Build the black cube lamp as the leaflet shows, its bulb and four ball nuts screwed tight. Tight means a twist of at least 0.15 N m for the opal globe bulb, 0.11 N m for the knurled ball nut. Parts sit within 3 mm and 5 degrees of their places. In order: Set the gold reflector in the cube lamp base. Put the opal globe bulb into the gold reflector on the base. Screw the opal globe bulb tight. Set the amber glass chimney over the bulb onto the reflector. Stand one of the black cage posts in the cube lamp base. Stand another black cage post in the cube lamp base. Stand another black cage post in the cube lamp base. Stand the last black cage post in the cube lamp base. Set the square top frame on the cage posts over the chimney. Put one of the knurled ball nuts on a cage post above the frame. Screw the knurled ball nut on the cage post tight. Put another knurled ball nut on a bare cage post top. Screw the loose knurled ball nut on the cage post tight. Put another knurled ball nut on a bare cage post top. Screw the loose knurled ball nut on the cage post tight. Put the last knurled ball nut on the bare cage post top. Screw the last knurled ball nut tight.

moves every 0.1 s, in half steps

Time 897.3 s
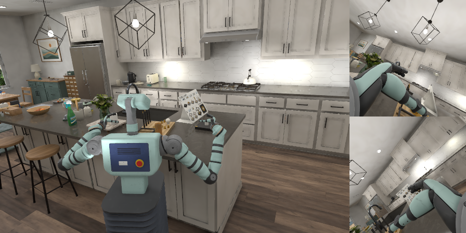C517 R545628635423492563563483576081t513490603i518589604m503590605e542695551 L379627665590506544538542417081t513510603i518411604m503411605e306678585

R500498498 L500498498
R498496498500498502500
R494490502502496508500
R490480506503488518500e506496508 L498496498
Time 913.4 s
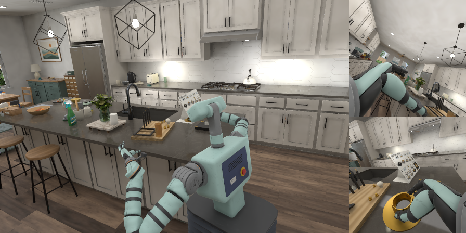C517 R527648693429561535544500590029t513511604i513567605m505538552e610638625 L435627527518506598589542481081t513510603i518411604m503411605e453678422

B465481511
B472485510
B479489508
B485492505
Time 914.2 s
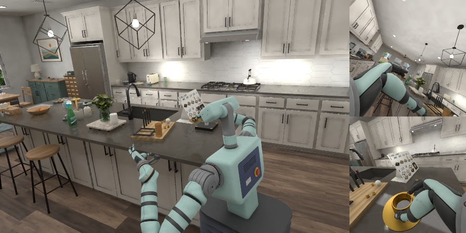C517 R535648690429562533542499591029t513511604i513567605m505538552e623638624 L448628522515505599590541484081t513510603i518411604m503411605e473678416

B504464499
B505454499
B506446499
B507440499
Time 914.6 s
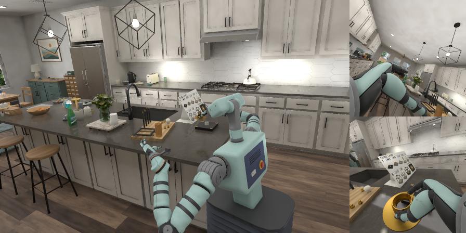C517 R549648709429562533542500591029t513511604i513567605m505538552e635638639 L462627541516506599589542483081t513510603i518411604m503411605e484678432

B507438500
B506438500
B506441499
B506446499
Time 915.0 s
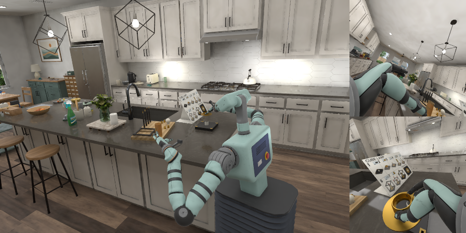C517 R565649731428561533542500591029t513511604i513567605m505538552e650638661 L478627563516506599589542483081t513510603i518411604m503411605e499678453

B505453499
B503463499
B502476500
B501488500
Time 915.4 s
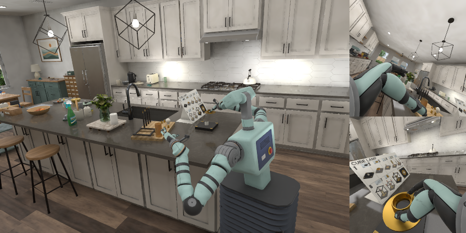C517 R574649743428561533542500591029t513511604i513567605m505538552e660638675 L487627575516506599589542483081t513510603i518411604m503411605e509678467

hold
hold
hold
hold
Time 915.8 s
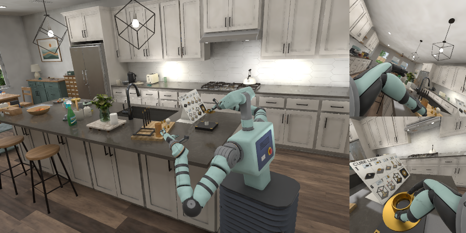C517 R573648742429562533542500591029t513511604i513567605m505538552e661638675 L486628574516506599589542483081t513510603i518411604m503411605e510678468

hold
hold
hold
hold
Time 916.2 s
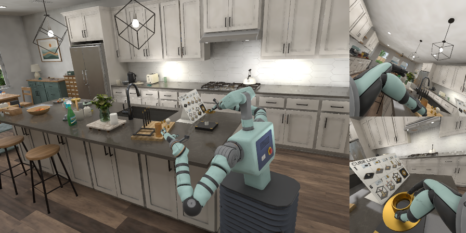C517 R574648743429562533542500591029t513511604i513567605m505538552e661638675 L486627574516506599589542483081t513510603i518411604m503411605e509678468

R496506502500498500500
R489518512500494500500
R483532521500490500500t501528493
R477542527500488500500
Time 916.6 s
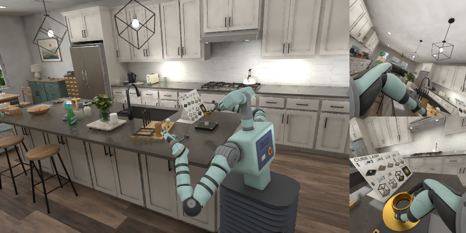C517 R570654746427562529537500593029t513511604i513567605m505538552e658641676 L486627574516506599589542483081t513510603i518411604m503411605e509678468

R470552533502486502500
R466558535502484502500
R471556531502486500500
R477548525502488500500
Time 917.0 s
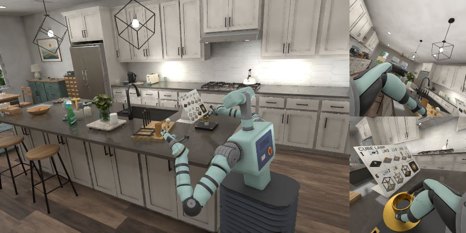C517 R563667753424562521527500596029t512511604i513567605m505538552e651649677 L486627574516506599589542483081t513510603i518411604m503411605e509678468

R487538513
R496528504
R500514498
hold
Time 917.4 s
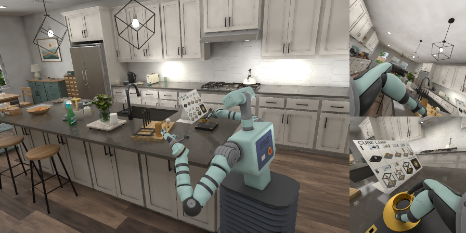C517 R562673755423561520525500597029t512511604i513567605m505538552e648653677 L486627574516506599589542483081t513510603i518411604m503411605e509678468

hold
hold
hold
R512496495500500502500
R523496489498500504500t504528494
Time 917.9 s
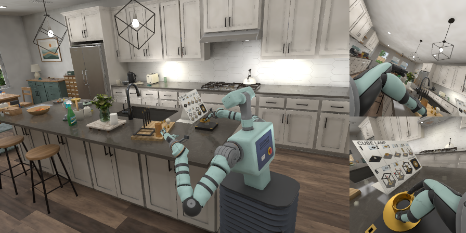C517 R563673754423561520525500597029t512511604i513567605m505538552e650653677 L486627574516506599589542483081t513510603i518411604m503411605e509678468

R525496487498500504500
R521496489500500504500
R510496492
hold
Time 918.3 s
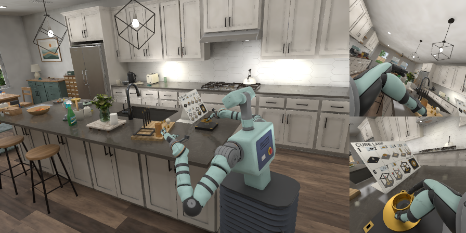C517 R567673752422559520525501597030t513510604i513567605m505538552e654653676 L486627574516506599589542483081t513510603i518411604m503411605e509678468

hold
R502496498
hold
hold
hold
